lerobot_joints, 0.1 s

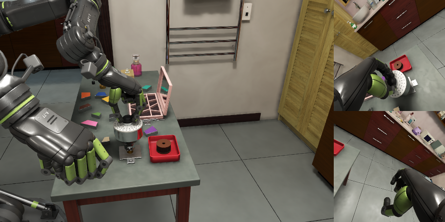R joints 91 67 -82 125 -118 81 -115, 459 -261 158, 1 0 -100, 99 -10 1, 24, tips 16 20 107, 16 74 108, 7 43 74, -10 40 66, -21 39 60. L joints 105 15 -106 101 66 -85 107, 501 20 117, -1 0 -100, -95 -32 1, 20, tips 15 -27 125, 24 -61 126, 6 -63 125, -10 -40 66, -21 -38 59. Torso joints 226. Base. Camera 614 -612 482, -2 88 -48, 100 2 1
{"right_j1.pos": 91.5, "right_j2.pos": 66.7, "right_j3.pos": -81.8, "right_j4.pos": 125.1, "right_j5.pos": -117.8, "right_j6.pos": 81.1, "right_j7.pos": -114.9, "right_grip.pos": 25, "right_thumb_x.pos": 16.4, "right_thumb_y.pos": 20.0, "right_thumb_z.pos": 106.8, "right_index_x.pos": 16.4, "right_index_y.pos": 73.9, "right_index_z.pos": 107.7, "right_middle_x.pos": 6.6, "right_middle_y.pos": 43.4, "right_middle_z.pos": 74.4, "right_ring_x.pos": -9.6, "right_ring_y.pos": 40.0, "right_ring_z.pos": 66.1, "right_little_x.pos": -20.9, "right_little_y.pos": 39.4, "right_little_z.pos": 59.5, "left_j1.pos": 104.9, "left_j2.pos": 14.9, "left_j3.pos": -105.8, "left_j4.pos": 101.2, "left_j5.pos": 66.1, "left_j6.pos": -85.4, "left_j7.pos": 107.3, "left_grip.pos": 21, "left_thumb_x.pos": 15.4, "left_thumb_y.pos": -26.9, "left_thumb_z.pos": 124.7, "left_index_x.pos": 23.9, "left_index_y.pos": -61.2, "left_index_z.pos": 126.5, "left_middle_x.pos": 5.8, "left_middle_y.pos": -62.5, "left_middle_z.pos": 125.3, "left_ring_x.pos": -9.8, "left_ring_y.pos": -40.3, "left_ring_z.pos": 66.2, "left_little_x.pos": -21.0, "left_little_y.pos": -38.5, "left_little_z.pos": 59.1, "t1.pos": 225.7, "forward.pos": 0.0, "left.pos": 0.0, "turn_left.pos": 0.0}

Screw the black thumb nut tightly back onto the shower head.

{"right_j1.pos": 91.5, "right_j2.pos": 66.7, "right_j3.pos": -81.8, "right_j4.pos": 125.1, "right_j5.pos": -117.8, "right_j6.pos": 81.1, "right_j7.pos": -114.9, "right_grip.pos": 25, "right_thumb_x.pos": 15.9, "right_thumb_y.pos": 19.2, "right_thumb_z.pos": 106.0, "right_index_x.pos": 16.5, "right_index_y.pos": 73.9, "right_index_z.pos": 107.6, "right_middle_x.pos": 6.6, "right_middle_y.pos": 43.4, "right_middle_z.pos": 74.5, "right_ring_x.pos": -9.6, "right_ring_y.pos": 39.9, "right_ring_z.pos": 65.7, "right_little_x.pos": -20.7, "right_little_y.pos": 39.4, "right_little_z.pos": 59.5, "left_j1.pos": 104.8, "left_j2.pos": 14.8, "left_j3.pos": -105.8, "left_j4.pos": 101.2, "left_j5.pos": 66.2, "left_j6.pos": -85.4, "left_j7.pos": 107.3, "left_grip.pos": 18, "left_thumb_x.pos": 15.1, "left_thumb_y.pos": -25.5, "left_thumb_z.pos": 124.5, "left_index_x.pos": 23.6, "left_index_y.pos": -59.9, "left_index_z.pos": 125.1, "left_middle_x.pos": 5.8, "left_middle_y.pos": -57.5, "left_middle_z.pos": 125.3, "left_ring_x.pos": -9.9, "left_ring_y.pos": -40.6, "left_ring_z.pos": 65.6, "left_little_x.pos": -20.8, "left_little_y.pos": -38.5, "left_little_z.pos": 59.3, "t1.pos": 225.7, "forward.pos": -0.1, "left.pos": -0.1, "turn_left.pos": 0.0}
